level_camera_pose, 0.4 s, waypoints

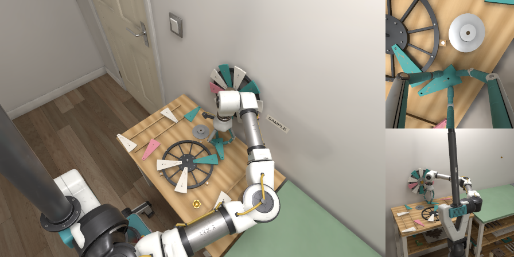R 130 828 483, 0 100 0, 79 0 61, 37, tips 0 -24 197, 21 11 197, -22 15 198. Camera 867, 0 83 56, 100 -1 0
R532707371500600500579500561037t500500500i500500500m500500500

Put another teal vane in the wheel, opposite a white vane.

R508702374500600499592500539022t500533487i458477479m544472478
